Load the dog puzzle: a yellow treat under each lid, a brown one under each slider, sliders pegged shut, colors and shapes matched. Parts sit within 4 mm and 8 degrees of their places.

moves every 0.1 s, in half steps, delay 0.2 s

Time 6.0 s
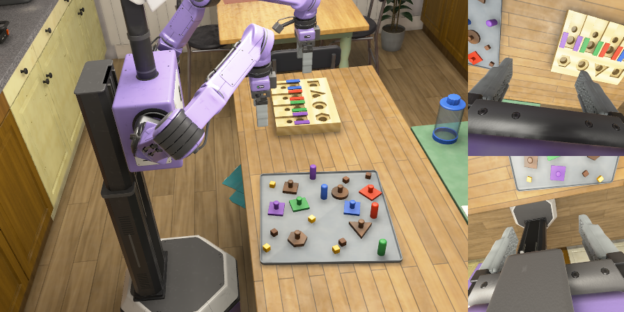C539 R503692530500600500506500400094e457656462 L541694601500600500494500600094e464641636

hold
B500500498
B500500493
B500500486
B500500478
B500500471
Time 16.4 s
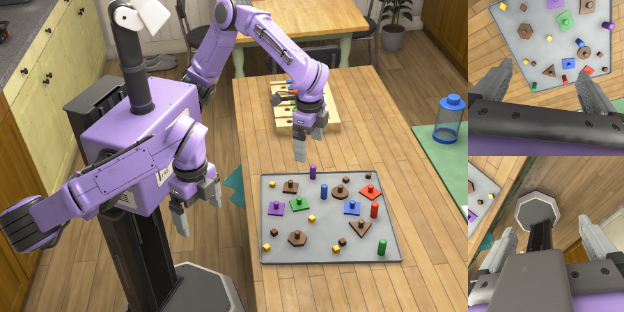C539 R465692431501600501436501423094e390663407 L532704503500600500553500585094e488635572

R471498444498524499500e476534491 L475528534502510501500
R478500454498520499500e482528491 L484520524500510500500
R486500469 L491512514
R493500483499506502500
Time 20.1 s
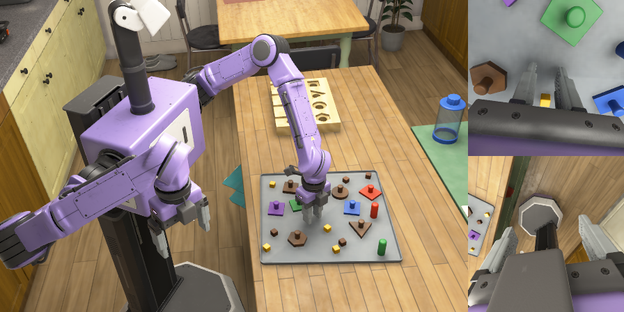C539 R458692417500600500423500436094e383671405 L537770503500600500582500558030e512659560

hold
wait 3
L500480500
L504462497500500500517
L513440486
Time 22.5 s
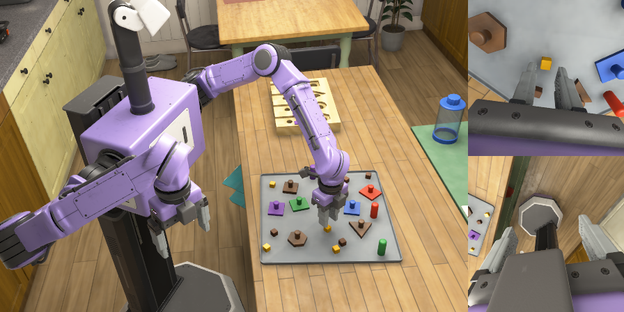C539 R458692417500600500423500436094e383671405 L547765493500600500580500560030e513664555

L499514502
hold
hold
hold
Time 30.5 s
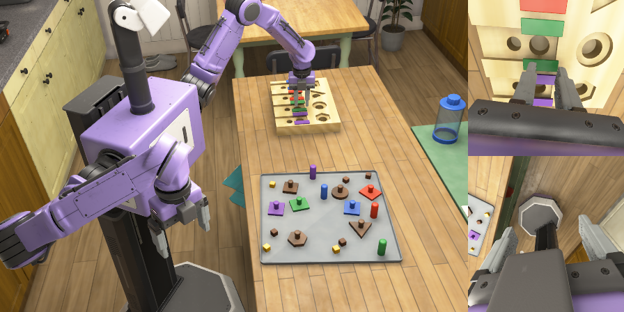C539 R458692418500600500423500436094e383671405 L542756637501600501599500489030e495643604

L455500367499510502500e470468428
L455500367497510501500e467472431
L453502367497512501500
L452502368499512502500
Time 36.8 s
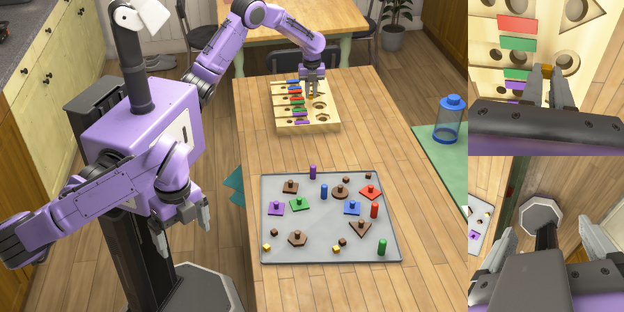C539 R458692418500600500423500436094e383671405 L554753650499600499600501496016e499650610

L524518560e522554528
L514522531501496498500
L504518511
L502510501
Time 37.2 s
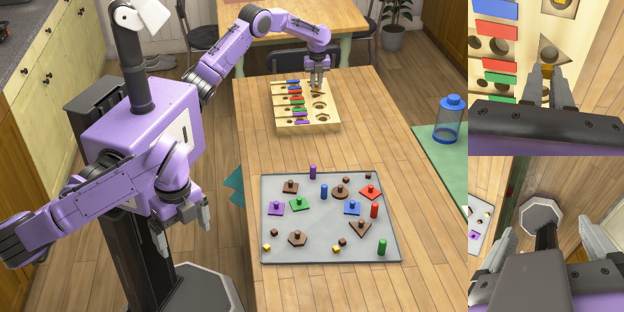C539 R458692418500600500423500436094e383671405 L561755666499600499600501501016e504661619

hold
hold
hold
L500510500
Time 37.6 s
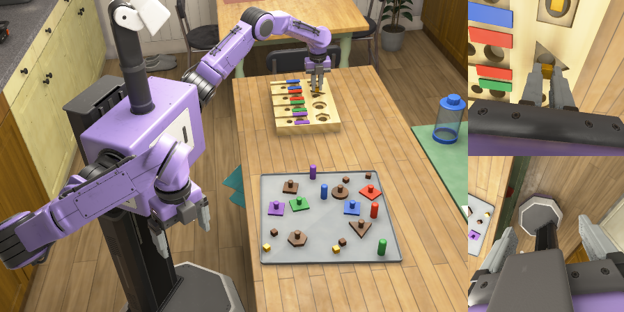C539 R458692417500600500423500436094e383671405 L561757667500600500600500502016e505663619

L499518502
L499524502
L499526502
L500520500
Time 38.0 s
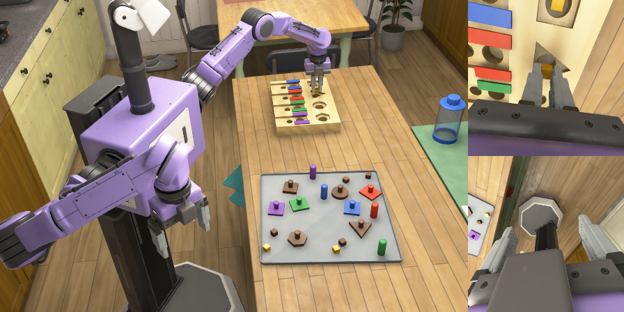C539 R458692417500600500423500436094e383671405 L561759667500600500600500502016e505664620

L500514500
hold
L500502500500500500510
L500500500500500500505
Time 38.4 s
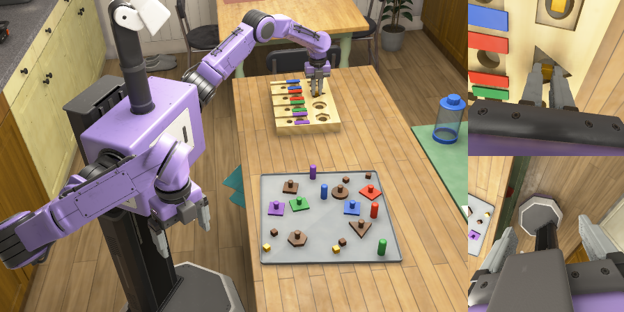C539 R458692418500600500423500436094e383671405 L561763668500600500600500502016e506666620

hold
hold
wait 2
L499482488
L498464472
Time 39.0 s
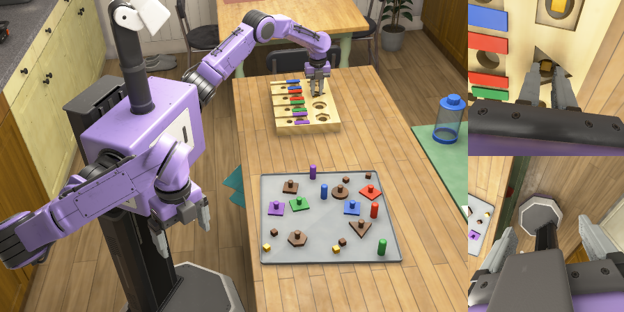C539 R458692418500600500423500436094e383671405 L561763668500600500600500502021e506666621

L497456437500494500500
L495462404500486500503
L493474377500476500500
L491484362500470500500
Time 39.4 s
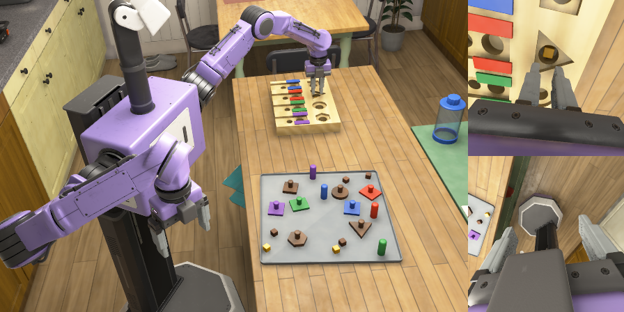C539 R458692418500600500423500436094e383671405 L561758662500600500600500503021e505662618

L490492358500466500500e499448400
L490496358500464500500
L490500358499462502500
L491500356499462502500
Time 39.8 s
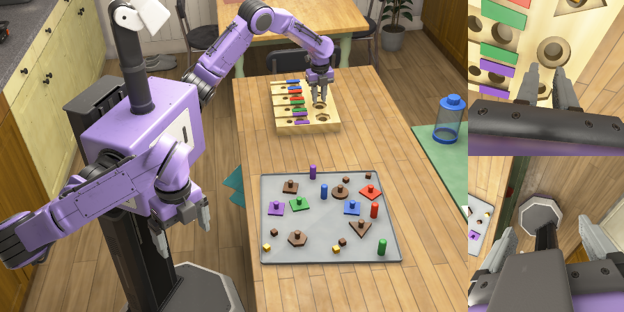C539 R458692418500600500423500436094e383671405 L560755639500600500598499520024e504650604

L491502356499462502500
L491500356499462502500
L490500355497462501500
L491500356498464499500e481490400
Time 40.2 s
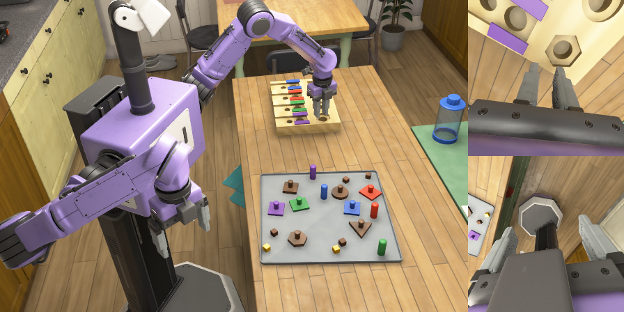C539 R458692417500600500423500436094e383671405 L559755615500600501591500541024e503645587

L491500356498464499500
L491500356500464500500
L491500356499462502500
L490502358499462502500
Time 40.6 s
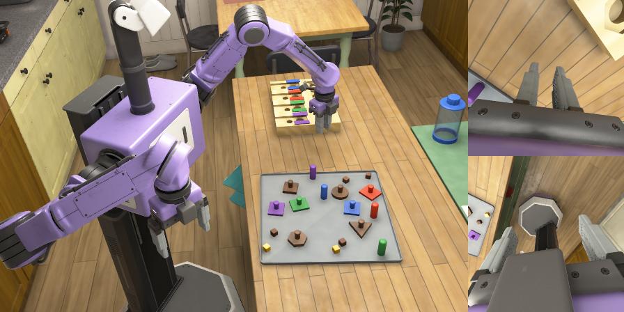C539 R458692417500600500423500436094e383671405 L557755591501600501580499560024e500643570

L490502358497462501500
L490500358498464499500
L491500356498464499500e472508447
L491500356500464500500e479506465
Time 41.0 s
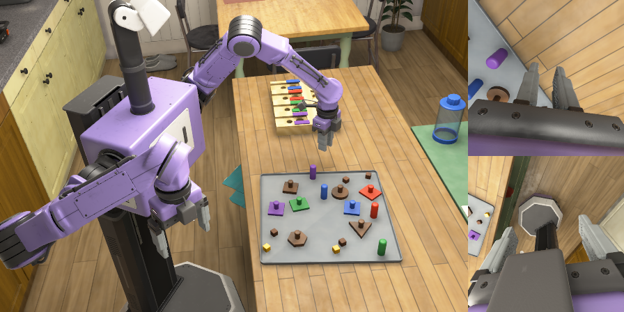C539 R458692417500600500423500436094e383671405 L556755567500600501565500576024e495644555

L493500357497464501500e489504481
L493498357497462501500e494506484
L493498357498462499500e501510485
L491500356500462500500e506516483
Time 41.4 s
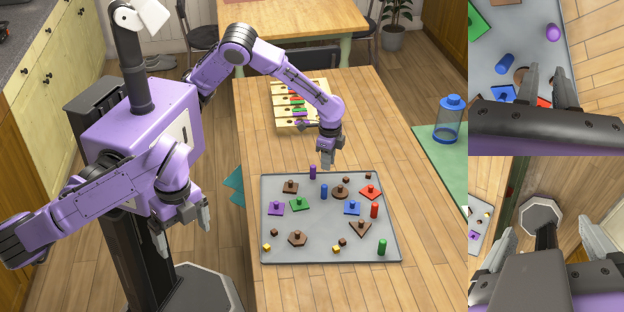C539 R458692417500600500423500436094e383671405 L554755543500600501547500588024e491646547

L491500356500462500500e511522481
L493500357498462499500e517528479
L492498359498462499500e519534478
L492500359498462499500e523542475
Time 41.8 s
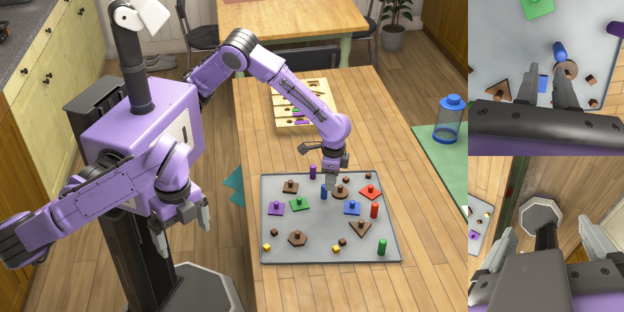C539 R458692417500600500423500436094e383671405 L553755519500600501527499596024e491648543

L490500358498462499500e526550473
L492502359498462499500e530560470
L492502368498462499500e529566467
L494502382498464499500e529570467
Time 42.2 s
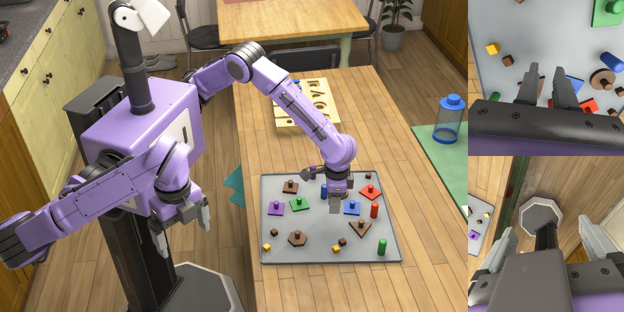C539 R458692417500600500423500436094e383671405 L551755495500600501506499600024e495655539

L495504409498468499500e521560475
L495504436498474499500e518548482
L498504463
L499502484498492499500
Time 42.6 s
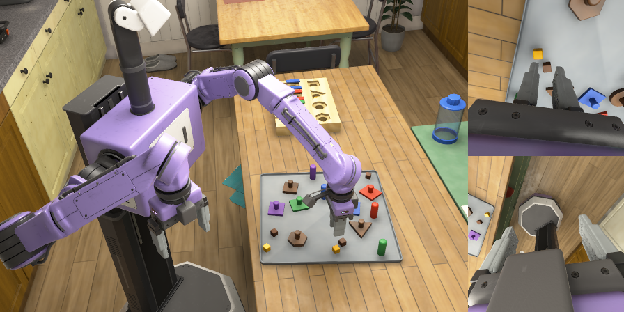C539 R458692417500600500423500436094e383671405 L550756476500600501486499599024e499666534

hold
hold
hold
L502506501500492500506e507504503
L503510504500484500500e512506508
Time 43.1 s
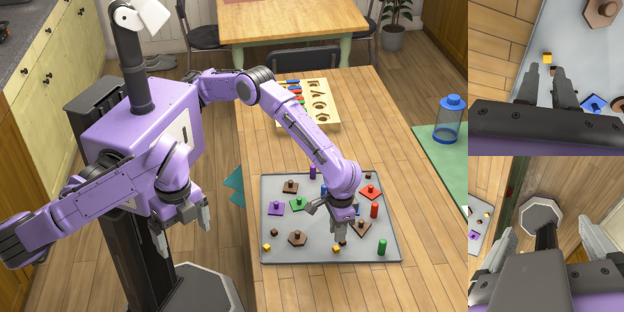C539 R458692417500600500423500436094e383671405 L550756472500600500481500598024e500670532

L503514504500478500500e515510510
L501518503500476500500e515512510
L501540503
L499560502
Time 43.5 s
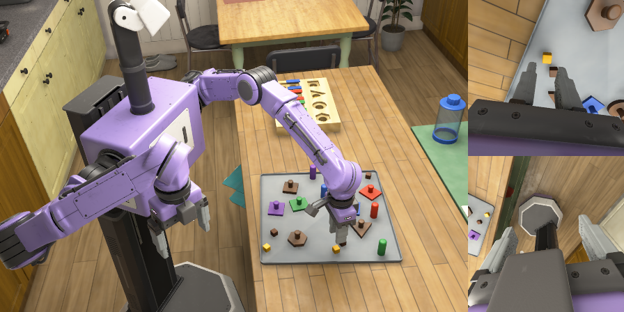C539 R458692417500600500423500436094e383671405 L550757473500600500474500596030e502670533

L499566502
L500558500
L500538500500500500500
L500520500
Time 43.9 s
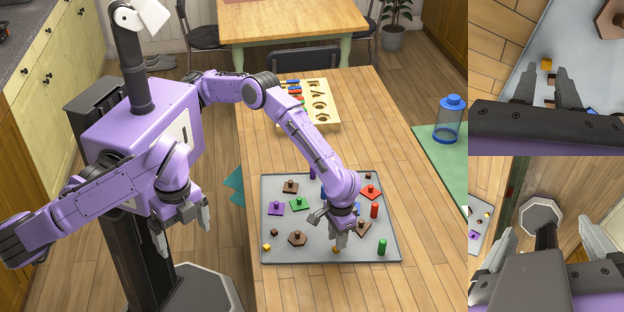C539 R458692417500600500423500436094e383671405 L550766473500600500467500594030e504675533

hold
hold
hold
L500500500500500500483
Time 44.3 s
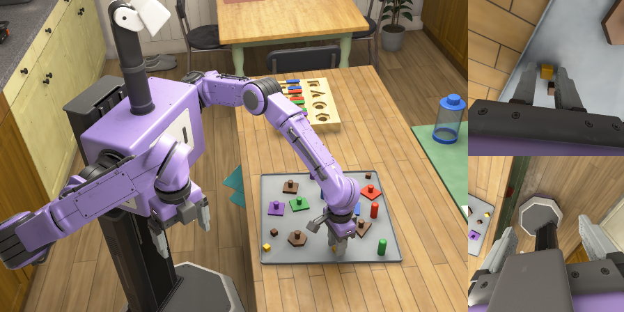C539 R458692417500600500423500436094e383671405 L550771473500600500467500594030e504678532

hold
hold
hold
hold
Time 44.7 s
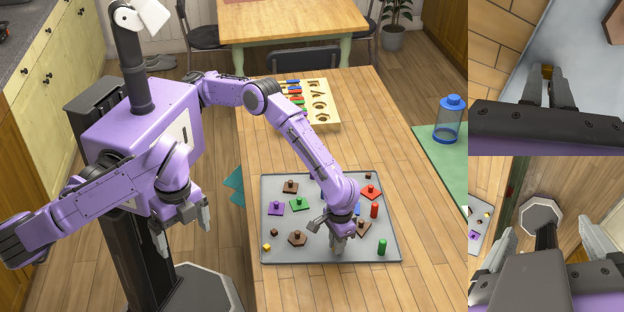C539 R458692417500600500423500436094e383671405 L550771473500600500467500594016e504678532

hold
L501474503
L501448507
L502422532
L504416562500502500500
L505426596500504500500
L506444622499506502500
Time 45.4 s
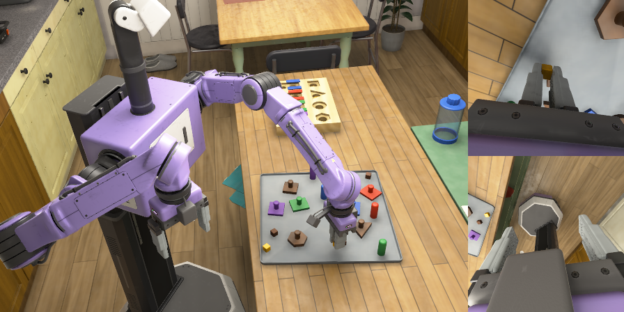C539 R458692417500600500423500436094e383671405 L551764474500600500467500594016e504673534

L507466639499508502500
L508480646501508503500e506432598
L509492648502508501500
L509496648502508501500
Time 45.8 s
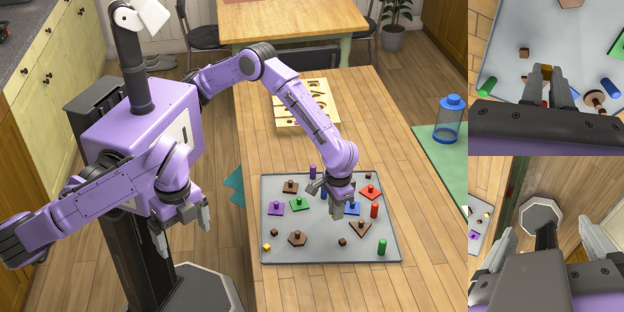C539 R458692417500600500423500436094e383671405 L552753492500600499469501595016e503657547

L509500648502508501500
L507500647502508501500
L507500647502508501500
L507500647500508500500e495480602
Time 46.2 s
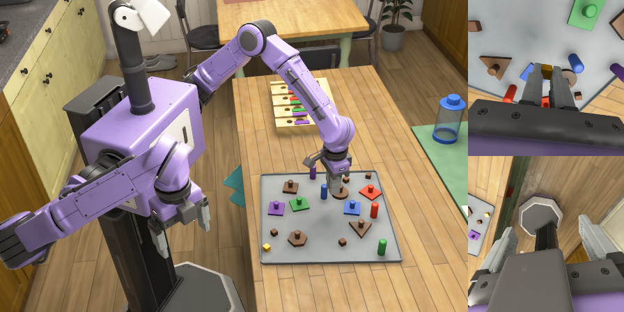C539 R458692417500600500423500436094e383671405 L553752517500600500474500597016e503648563

L509502648500508500500
L509502648500508500500
L509502648502508501500
L510500647502508501500
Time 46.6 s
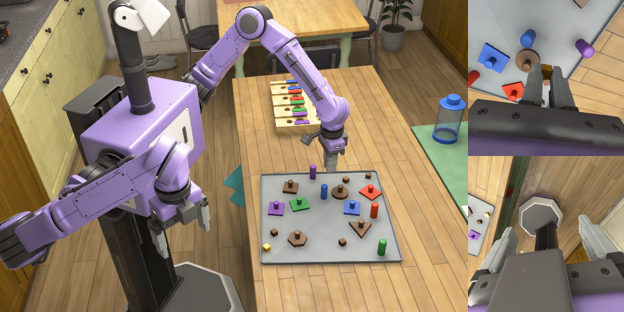C539 R458692417500600500423500436094e383671405 L555752541500600499478501598016e502644580

L510500647502508501500e479506594
L510500647502508501500e477512593
L509502648502508501500e475516590
L508502650502508501500e473518585
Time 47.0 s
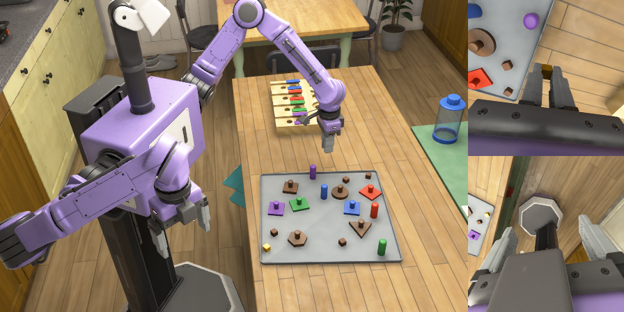C539 R458692417500600500423500436094e383671405 L557752566500600499483501599016e499643596

L509502648502508501500e474514568
L509502648502508501500e480508541
L511500649502508501500e487502518
L511500649503508499500e495500506
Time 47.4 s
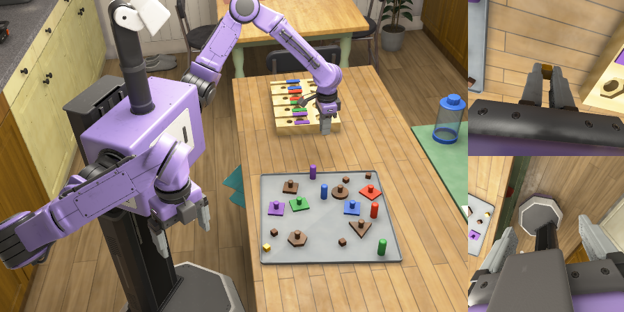C539 R458692418500600500423500436094e383671405 L558752591500600499488501599016e495646611

L511498649503508499500e503504504
L511500649503508499500e512510503
L510502647502508501500e518518504
L509504639e525524503
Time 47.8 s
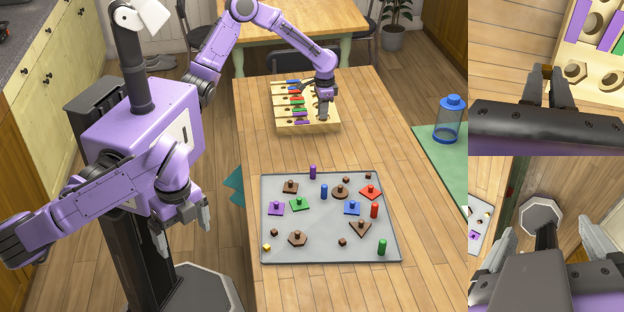C539 R458692417500600500423500436094e383671405 L560753615500600499493501600016e493647614

L508508622501506498500e530528503
L506512598501506498500e530528503
L505520564e525526503
L502524532
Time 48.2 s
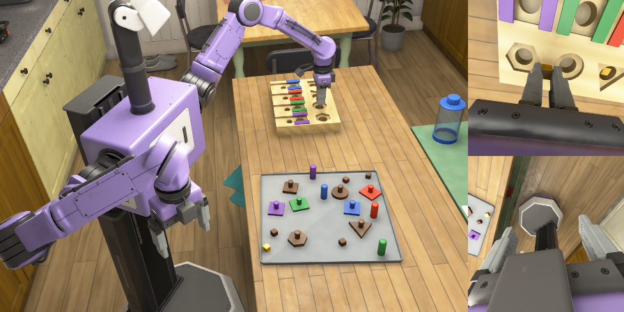C539 R458692418500600500423500436094e383671405 L561753639499600499497501600016e497650615

L499520511
hold
hold
hold
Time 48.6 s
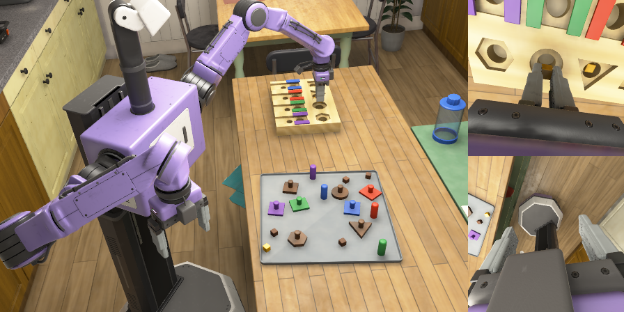C539 R458692418500600500423500436094e383671405 L562757647500600500499500600016e500654616

hold
L502518501
L502536501
L500542500
L500536500
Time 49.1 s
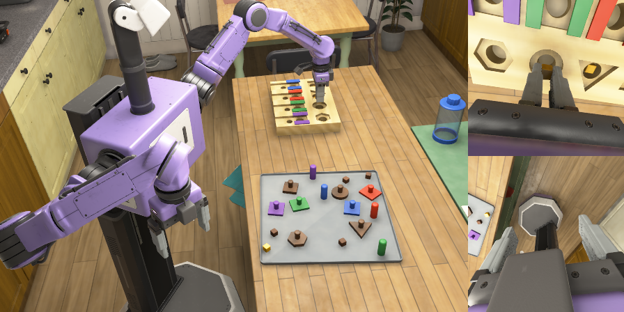C539 R458692417500600500423500436094e383671405 L562758647500600500499500600016e500654616

L500524500
L501514498
hold
L500502500500500500505
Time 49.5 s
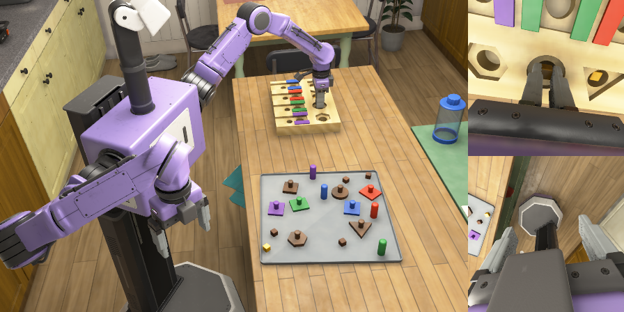C539 R458692418500600500423500436094e383671405 L562764647500600500499500600016e502658617

hold
hold
hold
hold
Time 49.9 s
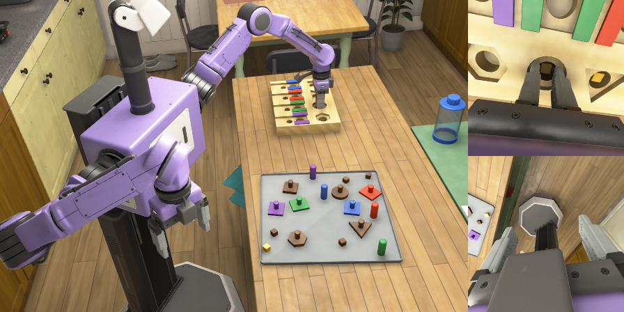C539 R458692417500600500423500436094e383671405 L562765647500600500499500600021e503658617

hold
L497478496
L495456487
L484446455500502500500
L471452417500508500509
L461466388500512500500
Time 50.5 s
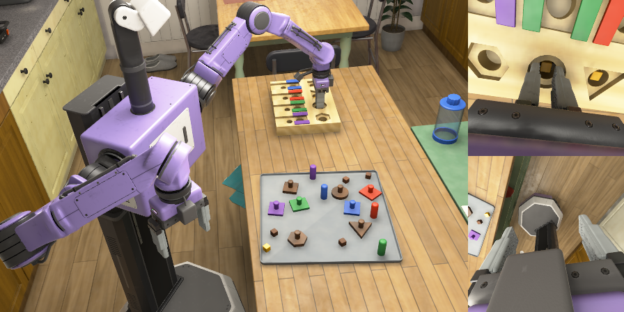C539 R459692418500600500423500436094e383671405 L562762646500600500499500600021e502656616

L454478374500516500500
L452490368499520502500
L451496366499520502500
L451498366499520502500
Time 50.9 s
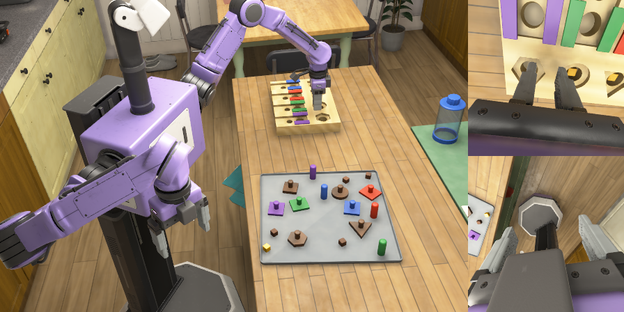C539 R458692417500600500423500436094e383671405 L556755630501600500504500600030e497646607

L451498366500520500500
L452500364499522502500
L452500364499522502500
L451502366499522502500
